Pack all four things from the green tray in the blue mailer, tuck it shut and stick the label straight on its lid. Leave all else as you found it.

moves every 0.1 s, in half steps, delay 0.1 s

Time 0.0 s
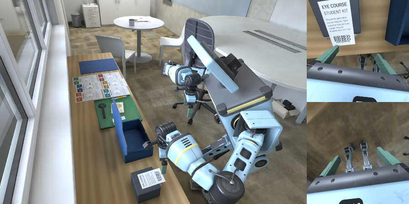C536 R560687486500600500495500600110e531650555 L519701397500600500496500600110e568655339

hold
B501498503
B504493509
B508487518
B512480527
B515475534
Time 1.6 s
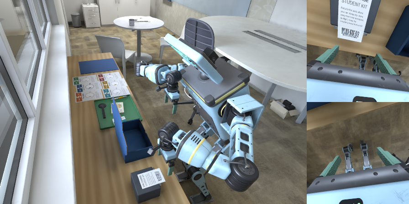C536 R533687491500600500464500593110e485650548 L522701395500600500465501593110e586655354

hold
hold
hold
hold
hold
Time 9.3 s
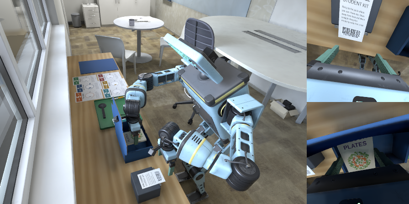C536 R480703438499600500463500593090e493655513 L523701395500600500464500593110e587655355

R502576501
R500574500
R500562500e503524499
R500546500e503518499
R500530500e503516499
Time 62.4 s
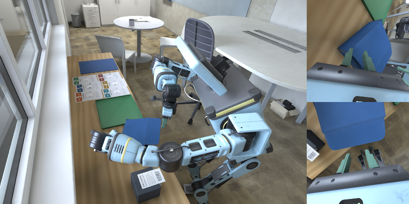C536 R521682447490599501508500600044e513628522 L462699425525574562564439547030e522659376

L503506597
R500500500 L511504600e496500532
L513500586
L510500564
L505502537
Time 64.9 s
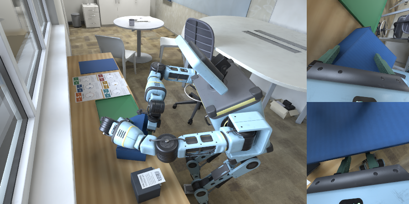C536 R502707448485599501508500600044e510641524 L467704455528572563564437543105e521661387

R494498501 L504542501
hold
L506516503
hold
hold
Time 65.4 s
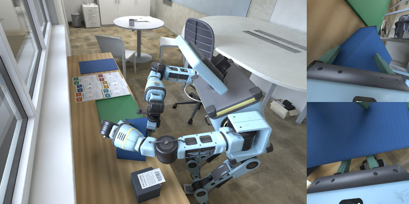C536 R501707449485599501509500600044e510641524 L467709455528573563565437544104e521664387

R504494499499500492500
R510484497498500484500
R514464498498500482500
R516452498498500482500
R512466500500500488500 Le499512506
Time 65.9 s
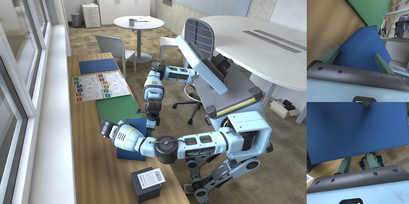C536 R503703448494600500508500600044e510641525 L468710455529573562564437544104e521664387

Le501524508
Le503528508
Le503528510
Le502528512
Le504528513
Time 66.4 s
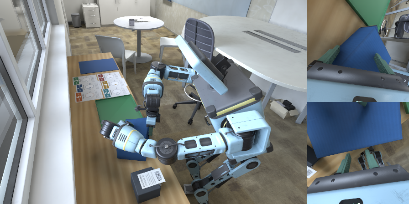C536 R505699448500600500508500600044e510640525 L468710455529573562564437544104e522669389

Le506528513
Le506526517
L502506502e504524519
Le504522517
Le506524519
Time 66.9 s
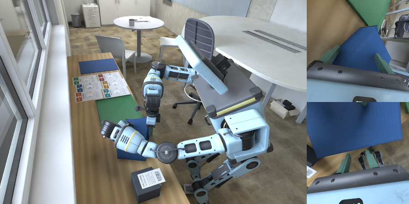C536 R505699448500600500508500600044e510640525 L468710455529573562564437544104e523676392

R496484499 L498500498
R486446500 L491482491
R469436502 L482462482
R447474505e502488498 L477446475
R443524507e498510498 L481444461502498498500
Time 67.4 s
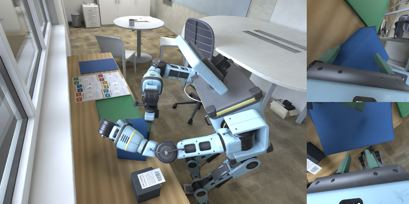C536 R501690448500600500508500600044e511636525 L466706453529573562564437544104e522675395

R471560502 L493446443506488497500
R502572498500500500500 L510452427511480493500
R510560497 L523456414515476492500
R506544499 L531460413517474494500
R502534500 L541468417519474492500
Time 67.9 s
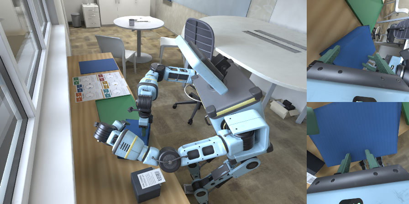C536 R495702449500600500508500600044e510643524 L465692438524568569557433547104e525676380

R502526500 L551474422519472490500
R502522500 L558484427519470492500
R502514500 L566490430519472492500
R500492500 L569494432519472490500
R492462503e502478500 L571494433521470491500
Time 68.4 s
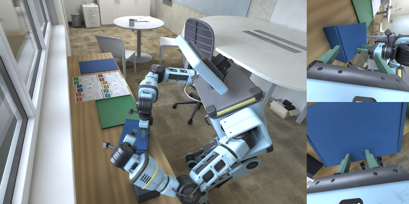C536 R495706449500600500508500600044e510645524 L481685414504553585537420547104e544693356

R475428507e505458505 L573496433521470493500
R456418512 L571498437519472492500
R435430520 L560500443519472490500
R428448523 L551504450519470490500
R443464519 L547506452519470492500
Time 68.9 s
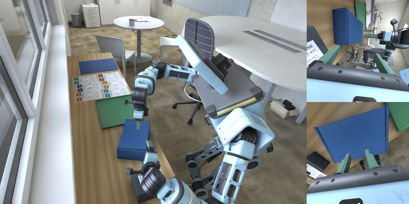C536 R488691451500600500508500600044e511637524 L498684398484538591520411541104e575704340

R464476511 L547506452519470492500
R483488504 L547508452519470492500
L548508454519472492500
L546508454519472490500
L544512453519472490500
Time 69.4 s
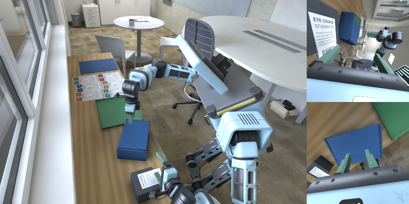C536 R477684454500600500508500600044e511635523 L513685384458522588501403525104e604710340

L542522455517472492500
L535530462513478496500
L523538477506490499500
L512534487
L503520494
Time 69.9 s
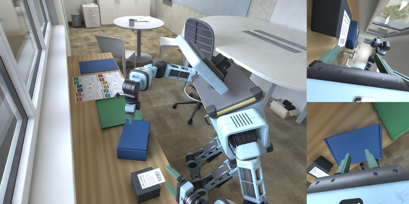C536 R477684454500600500509500600044e511635523 L523692373441514579492401511104e623716351

hold
hold
Re498508500 L500516502500506500460e491512491
L497532504500514500460e483512490
L495544505500522500460e473506490
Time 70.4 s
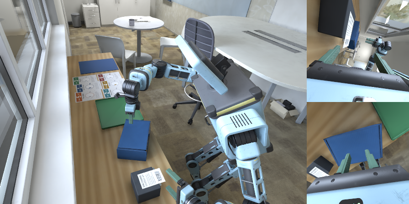C536 R477684454500600500508500600044e511636523 L524696373442514580492401512096e623718351

R500496500 L493548509500524500460
L487544519500516498460
L484528528500508500473
L484518530
L486510528
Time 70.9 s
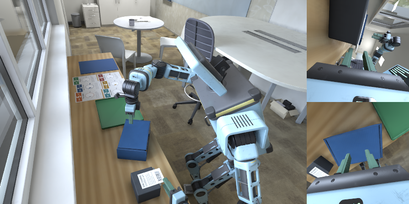C536 R477684454500600500509500600044e511636523 L521707377456514589494401512026e616720350

L492504517
hold
hold
L502500500500500500474
hold
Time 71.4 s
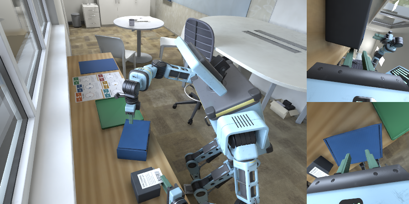C536 R477684454500600500509500600044e511636523 L519708380456514589494401512026e615721351

L500500500
hold
L500502500
L500488500
L500470500
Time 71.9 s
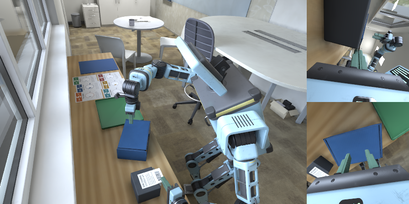C536 R477684454500600500509500600044e511636523 L519707381456513589495401512000e615721352

L500454498
L500448502
L489440519500504500500
L481436538500510500500
L470458563500516500500
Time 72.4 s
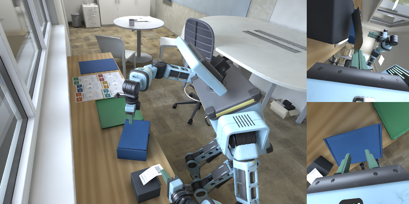C536 R477684454500600500509500600044e511636523 L518693383458514590494401513000e612718347

L461484584500520500500
L456496591500520500500
L456498593500520500500
L456498593500520500500
L456498591500520500500e408508540
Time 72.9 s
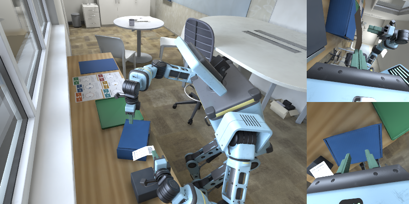C536 R477684454500600500509500600044e511636523 L507689406476514596497401514000e591716346

L456498591500520500500
L456498593500522500500
L458500589500522500500
L463504580500518500500
L500502498500500500500
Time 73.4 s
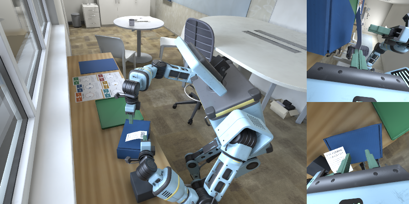C536 R477684454500600500508500600044e511636523 L496689428493514599499401514000e567717358

hold
hold
hold
hold
hold
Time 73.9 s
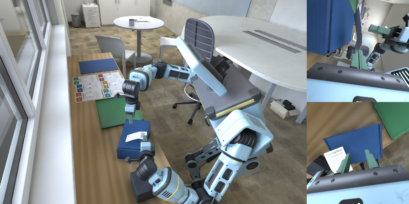C536 R477684454500600500509500600044e511636523 L496689428493514599499401514000e567717358

L500500500e503486478
Le502468452
Le501456444
Le501454448
Le500452452
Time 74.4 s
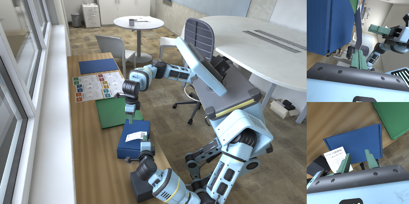C536 R477684454500600500509500600044e511636523 L496689428493514599499401514000e567711350

Le498452455
Le497452459
Le496452465
Le496452469
Le493454473
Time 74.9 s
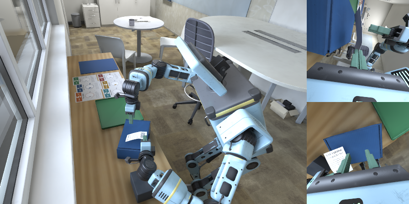C536 R477684454500600500509500600044e511636523 L496689428493514599499401514000e567698338

Le495464479
hold
hold
hold
hold
Le497482494
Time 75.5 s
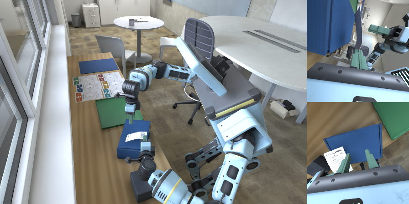C536 R477684454500600500509500600044e511637523 L497689428493514599499401514000e566690334

Le494466487
L498500500e494464485
Le494466487
Le493466489
Le495466489
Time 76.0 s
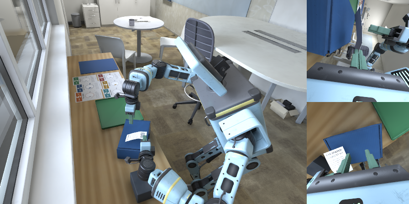C536 R477684454500600500509500600044e511637523 L496689428493513599499401513000e564683331

L500500500498500500500e495468491
Le497478494
hold
hold
hold
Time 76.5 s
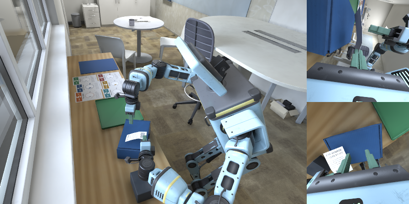C536 R477684454500600500509500600044e511637523 L496689428493514599499401514000e563676329

hold
R500500500500500500482 L492506517498504502500
R498502498 L483512536496506501500e466524530
R493514489 L478518544496508499500e461536539
R489530476 L479524540496508499500e465534540
R485546460500498500500 L487530524
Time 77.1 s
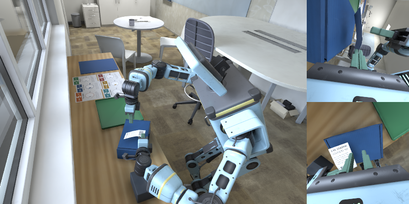C536 R476685453500600500509500600026e511637522 L493691434497516599500401516000e557681335

R482558451 L495534507
R485560462 L498534500
R489556476 L500530500
R495548491 L500518502
R498540498
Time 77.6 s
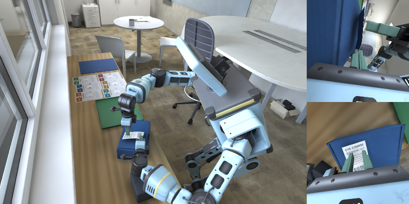C536 R472700444500600500508500600026e511646510 L491700437499517598500402517000e555687339

R500528500
R500522500
R500512500
hold
hold
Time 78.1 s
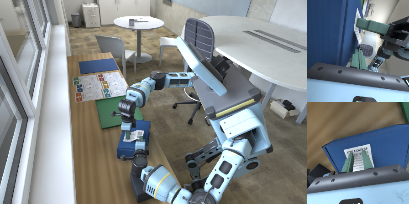C536 R472706443500600500508500600026e511649510 L491701437499518598500402518000e555687339

L502500500500502500513
hold
hold
hold
L506500497
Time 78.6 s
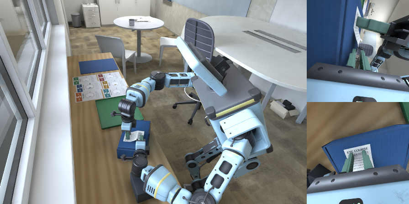C536 R472706443500600500508500600026e511649510 L492701437500518598500402518013e555687339

L525498493
L536484489
L530460484
R502502500 L516444468e522464469
R510486499e499482506 L506442440502500500500e528468469
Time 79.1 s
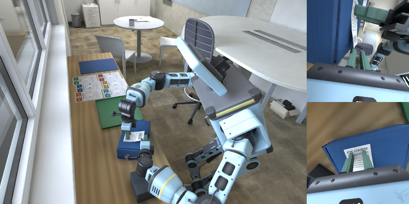C536 R472706443500600500508500600026e511649510 L498696435499518598500402518013e559685335

R526478499 L499452429e532482474
R545486496 L500470441e524492483
R543506498 L497486463
R520520499
R510514499 L498500498
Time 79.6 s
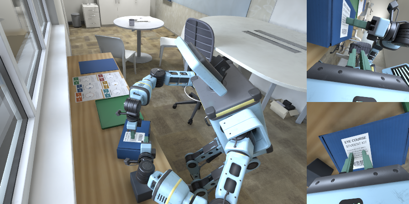C536 R480704443499600500508500600026e510647514 L498685421499517599501401517013e566679329

R516488498
R531480498
R545492496
R541510497
R522520499
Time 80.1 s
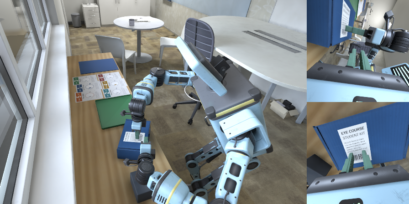C536 R487704442500600500508500600026e510646516 L498685420499517599501401517013e566679329

R506520499
hold
R500510500
hold
hold
R500488500500498500540 L498486488500500500540
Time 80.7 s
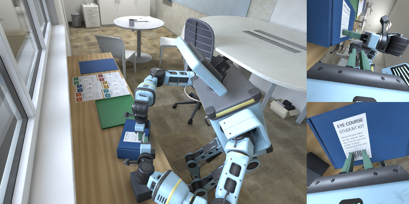C536 R490706442500600500508500600026e510647516 L498685420499517599501401517013e566679329

R497462504500498500540e502474502 L497472473500500500540
R485434520500500500540e504458519 L498466469500500500540
R474422541500500500533 L499470476500500500540
R464424556 L498484488500500500533
R462434560 L499496496
